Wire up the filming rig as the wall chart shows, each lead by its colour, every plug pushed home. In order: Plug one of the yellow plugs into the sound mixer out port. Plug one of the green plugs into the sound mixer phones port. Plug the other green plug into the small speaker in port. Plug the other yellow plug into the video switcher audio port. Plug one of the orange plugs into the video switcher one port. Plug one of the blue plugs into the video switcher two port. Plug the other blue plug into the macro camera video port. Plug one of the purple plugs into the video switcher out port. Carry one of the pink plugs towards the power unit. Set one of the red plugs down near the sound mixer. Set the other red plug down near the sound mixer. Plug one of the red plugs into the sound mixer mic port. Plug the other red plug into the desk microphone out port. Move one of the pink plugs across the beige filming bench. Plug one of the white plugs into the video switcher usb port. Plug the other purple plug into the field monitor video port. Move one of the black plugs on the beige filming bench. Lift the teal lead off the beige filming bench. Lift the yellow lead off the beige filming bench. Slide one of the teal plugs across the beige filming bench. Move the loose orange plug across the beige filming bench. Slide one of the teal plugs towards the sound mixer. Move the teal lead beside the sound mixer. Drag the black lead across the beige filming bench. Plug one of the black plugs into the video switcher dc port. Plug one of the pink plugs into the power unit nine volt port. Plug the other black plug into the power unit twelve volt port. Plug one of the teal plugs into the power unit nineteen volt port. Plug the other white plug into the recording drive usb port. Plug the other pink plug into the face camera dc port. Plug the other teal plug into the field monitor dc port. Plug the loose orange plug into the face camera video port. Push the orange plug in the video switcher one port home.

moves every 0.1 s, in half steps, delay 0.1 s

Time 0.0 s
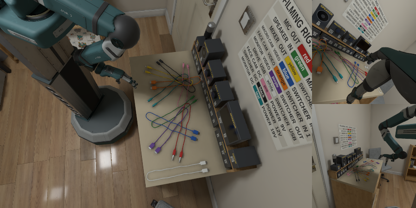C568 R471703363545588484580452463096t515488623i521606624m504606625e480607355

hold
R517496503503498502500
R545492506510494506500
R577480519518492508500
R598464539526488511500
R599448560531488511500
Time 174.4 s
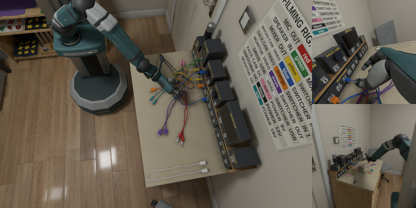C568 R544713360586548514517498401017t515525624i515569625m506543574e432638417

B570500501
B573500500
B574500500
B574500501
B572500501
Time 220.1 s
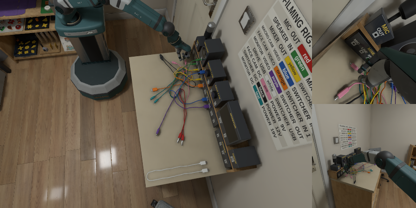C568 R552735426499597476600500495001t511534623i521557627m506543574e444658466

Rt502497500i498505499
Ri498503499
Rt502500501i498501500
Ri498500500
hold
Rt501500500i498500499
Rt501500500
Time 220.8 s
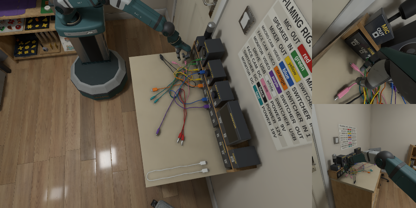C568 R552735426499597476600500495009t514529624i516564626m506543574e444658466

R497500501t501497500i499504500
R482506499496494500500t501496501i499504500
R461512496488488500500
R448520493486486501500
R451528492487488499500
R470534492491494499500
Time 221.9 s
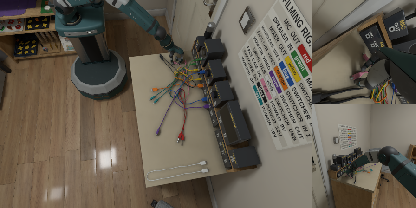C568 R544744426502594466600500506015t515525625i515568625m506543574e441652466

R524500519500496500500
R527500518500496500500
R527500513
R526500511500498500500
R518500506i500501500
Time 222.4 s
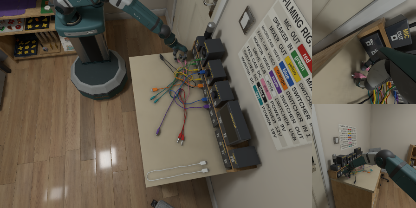C568 R550744430503594466600500509015t515525624i515568625m506543574e444656468

hold
R502500501
hold
hold
hold
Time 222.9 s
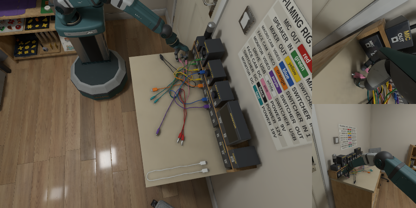C568 R552744431503594466600500510015t515525624i515568625m506543574e445658468

Ri500501500
R498500499498498499500t500504500i500496500
R496502500490490497500
R493502500480482495500i500496500
R491502504474474494500i500497499
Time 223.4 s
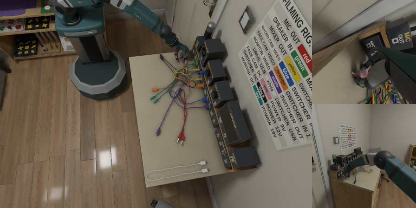C568 R552744430507592462599499514011t515529624i515565625m506543574e445657468

R489504503469472493500t500509498i501490497m500500498
R490504501471476494500t501516495i502483494m500500497
R492502502477480496500t502516495i503485495m500500497
R496500502486490496500t501509498i501492498m500500497
Rt500500501i500500501m500500497
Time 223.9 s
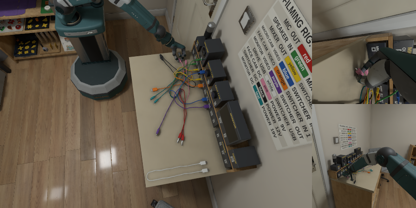C568 R550744431521580444594500535000t516536622i517557623m506543571e442653470

R498500499500500500500t500497501i499503501m500500497
Rt500497501m500500497
Rt500501500i500499500
hold
Rt500506499i501494499
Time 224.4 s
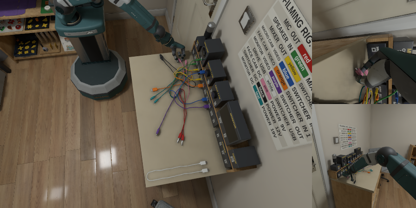C568 R550744430521580444594500535003t516534624i516559624m507544567e442652470

Rt500507498i501493498m500501498
hold
Rt501507498i501493498m500500497
Rm500501498
Rm500501498
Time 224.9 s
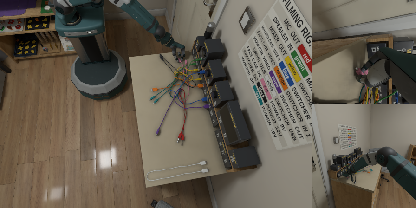C568 R550744430521580444594500535000t515535623i516557625m507544564e442652470

R499492506t501507498i501493498
R495482516500498500500
R491476523500496500500
R491476523
R495484516500498500500
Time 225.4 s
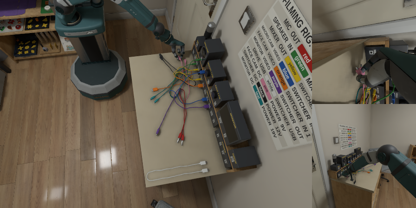C568 R549740434522580444593500537001t516535624i516557625m507545563e441649471

hold
R499498502
hold
hold
R492498525510504499500
R485494549520510498500
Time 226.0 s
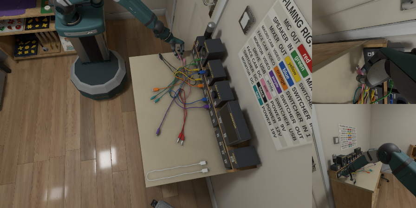C568 R548739435522580445593500537001t516535624i516557625m507545563e440647472

R480490565525514496500
R479490567527516497500t501510497i502490496
R480492570526514499500t501512496i502488495
R479492571523512500500t501514495i502486494
R480492574522508499500t502517494i502484494
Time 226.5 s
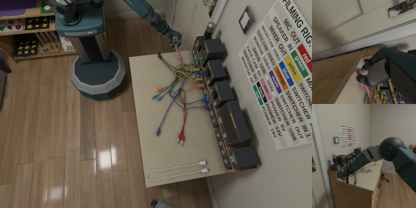C568 R543737453519590461597491524000t516535623i517556624m507545563e436641477

R480490574519506499500t502519493i503483493
R480490574516502500500t502516495i503484494
R482488575513500498500t502514496i503486495
R482490575513498498500t501507498i501492497m500500499
R482490575512498500500
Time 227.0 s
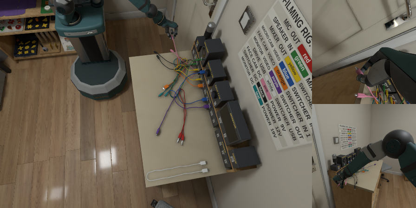C568 R538735472519595474597486519000t515536624i517557625m507545563e432635484

R483488576512498500500
R483486576512498503500i501492497
R486484575512498503500t502509497
R487484574512498503500
R489482575511498504500t501508498
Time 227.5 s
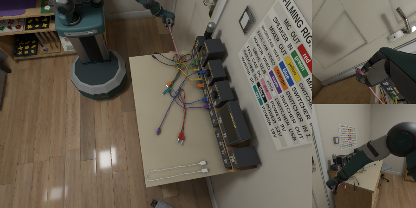C568 R534732491518597484597485519001t515536624i516557625m507545562e428631491

R488480576513498505500t502510497i502490496
R488480576512498507500t501507498i501492497
R489480575512498507500
R493482568510500506500
R493486556510500506500t501509497i501491497
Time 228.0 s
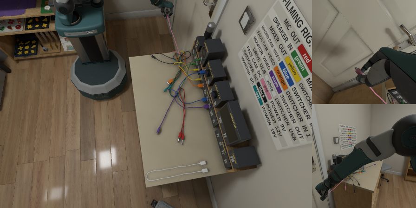C568 R531727510513599494597488519001t515535624i516557625m507545562e424628497

R493492535t501508498i501492498
hold
hold
hold
hold
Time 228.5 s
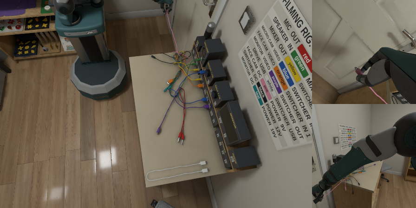C568 R530726516511599497598490518001t515535624i516557625m507545562e423628499

hold
hold
hold
hold
hold
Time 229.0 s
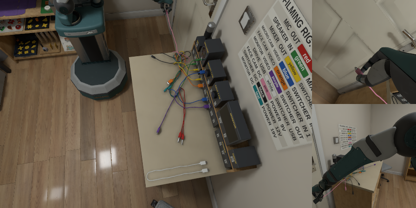C568 R530726516511599497598490518001t515535624i516557625m507545562e423628499

hold
hold
hold
hold
hold
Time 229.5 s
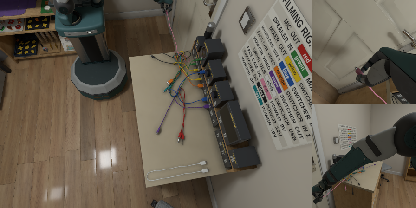C568 R530726516511599497598490518001t515535624i516557625m507545562e423628499

hold
hold
hold
R499496497501502498500
R487480479511516493500
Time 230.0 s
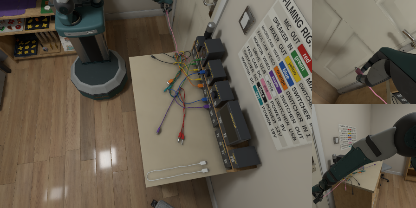C568 R530726516511599497598489518001t515535624i516557625m507545562e423628499

R472460456523532488500
R458440434536546482500
R450430420545554478500
R446428415549554475500t502510497i502489496
R445428412549554475500t502512496i502487495
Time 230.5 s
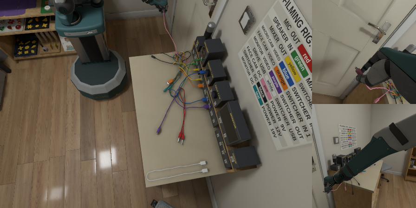C568 R521712503528594519595476479001t515535624i516557625m507545562e410619494

R444432409550552474500t502514495i503485494
R445436408548550473500t502516494i503484493
R443446404547548474500t502518493i503482492
R443456399545548478500t502519492i503481491
R442470394543546481500
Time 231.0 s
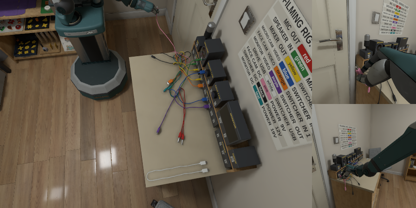C568 R508695481561570536568477430000t516536624i516556625m507545562e389612490

R444478391541546485500
R442484390539544486500
R444486391537544484500
R442492390537544484500
R443496388539546486500
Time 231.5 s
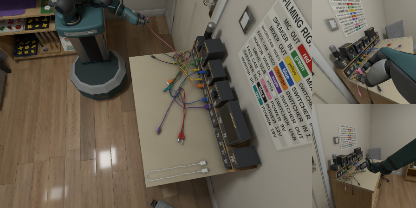C568 R495689454583547529532501405000t516536623i517556625m507545562e378610490

R440506388539546486500
R439512390540546487500
R439522395540546487500
R441528398539544488500
R443532404538542490500
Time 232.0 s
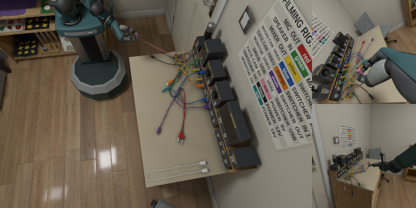C568 R481691427596529507496534406000t516536623i517556625m507545562e376610489

R443532407538542490500
R443530411538542490500
R442530413538544490500
R438530415538544490500
R437528417539544493500
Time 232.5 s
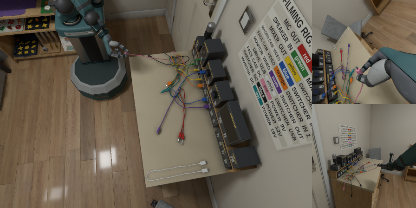C568 R467699404595521479470565430000t516536623i517556625m507545562e380611484

R438524424538542494500
R441522431535540495500
R448518442530534497500
R457514451526530499500
R460512458523526500500
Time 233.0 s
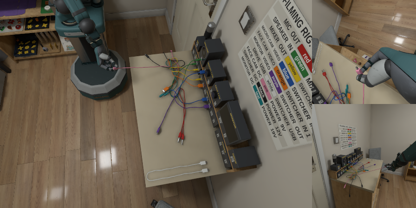C568 R454705386585527455455583466000t516536623i517556625m507545562e383612478

R460512458522526499500
R460512458522528499500
R463510460522528499500t503518493
R465510461519526499500
R469510466516522500500
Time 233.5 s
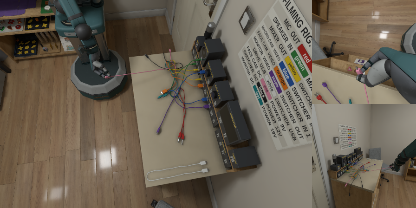C568 R444708376573537442452588495000t516536623i517556625m507545562e384613473

R478506478509514501500
hold
R497498498500502500500
R498500499
hold
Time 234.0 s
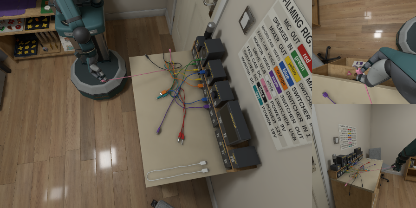C568 R441709372568540439452588504000t516536623i517556625m507545562e385614469

R497500501
hold
hold
hold
hold
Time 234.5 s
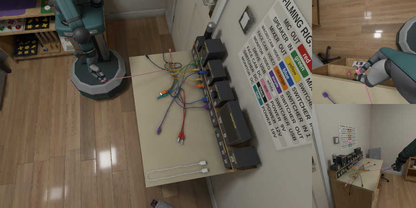C568 R441710372568540439452588504000t516536623i517556625m507545562e385614469

R485498489503504502500
R473498479506510501500
R467498474508514502500
R465498473508514502500t503515495i502484493
R464498470508514502500t502509497i501490496
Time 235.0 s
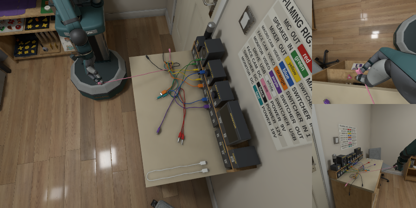C568 R436709368564544436452587512000t516536623i517556625m507545562e385615468

R463498472508514502500t502506498i501493497
R463498472508514502500t502508498i501491497
R463498472508512502500t502507498i501492497
R462500471508512502500
R463498472508514502500
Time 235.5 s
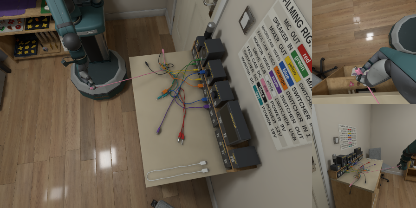C568 R427709360556549433453585523001t516535624i516556625m507545562e384616463

R465498473506514501500t502509498i502491497
R469498475506512501500t502511497i502489496
R480500483t501508498i501493498
hold
Ri501492497
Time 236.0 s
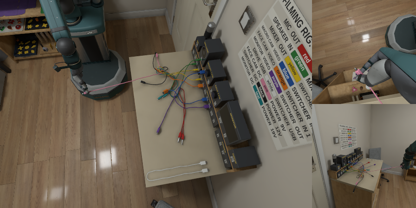C568 R420709355549553431455583532001t516535624i516557625m507545562e384618458

Rt501509498i501491497
hold
hold
hold
hold
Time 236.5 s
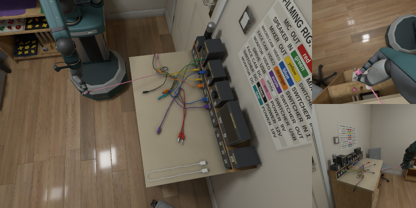C568 R420709355549553431455583532001t516535624i516557625m507545562e384618458

hold
hold
hold
hold
hold
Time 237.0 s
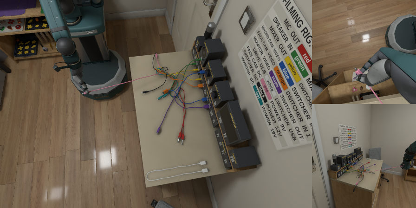C568 R420709355549553431455583532001t516535624i516557625m507545562e384618458

hold
hold
hold
R488498493502502501500
R478498487503504502500
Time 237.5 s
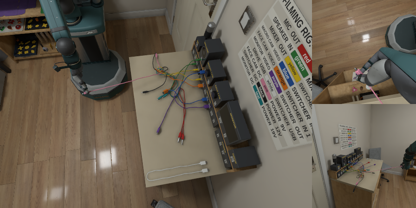C568 R420709355549553431455583532001t516535624i516557625m507545562e384618458

R471500483503504502500
R471500483502504504500
R471500483
R469498482501504503500
R469498482503504502500
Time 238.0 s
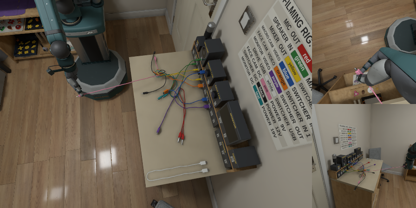C568 R413709350546556431454582535001t516535624i516557625m507545562e383619456

R471500483503504502500
R471500483503504502500t501511496i502488495
R471498483t502513495i503486494
R471498483501502503500t502515495i503484494
R471498486503504502500t503518493i503483493
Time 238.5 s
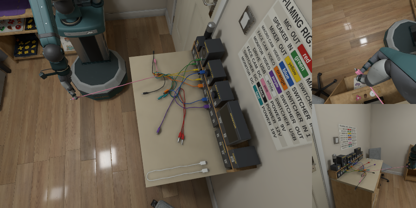C568 R406709346544558432454580539000t515535624i517556625m507545562e381621452

R480500491t503520493i503481492
Rt503521492i503480491
Rt503520492
hold
hold
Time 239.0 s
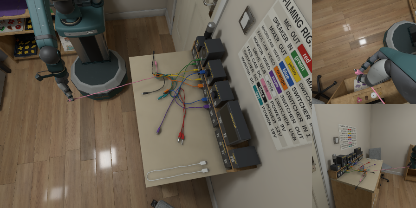C568 R403709344542560432454579541000t515536624i520556625m507545562e381621451

hold
hold
Rt505519493i500479490
hold
hold
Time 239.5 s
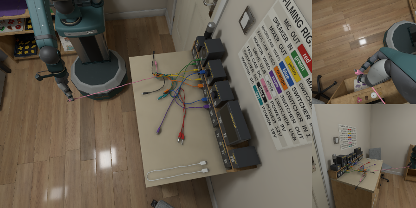C568 R402709344542560432454579541000t515536624i517556625m507545562e381621451

Rt505517494i503484493
Rt504512496i502489496
Rt503512496
Rt502510497i502491497
Rt502512496i502488496
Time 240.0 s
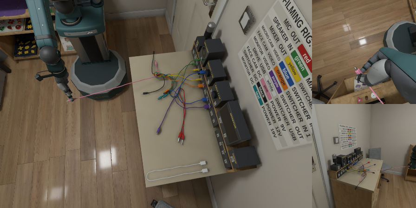C568 R402709344542560432454579541000t517536624i516556625m507545562e380621451

hold
Rt501508498i501491497
R495498497
R485498489502500501500t501509497
R475498483505502503500
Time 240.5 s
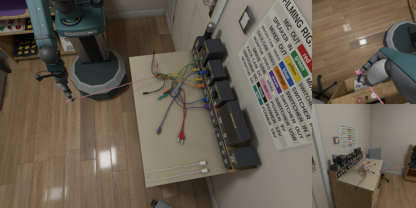C568 R402709344542560432454579541001t517535625i516556625m507545562e380621451

R472500481505502503500
R472500481505502503500
R472498481506502501500
R472498481508504502500
R472500481508502502500
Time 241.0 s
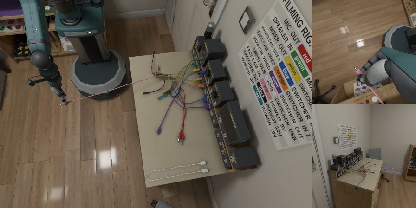C568 R395709339540564435453575546001t517535624i516556625m507545562e379624446

R470500480506502501500
R470498480505502503500
R472498481506502501500
R472498481506502501500
R472500481506502501500
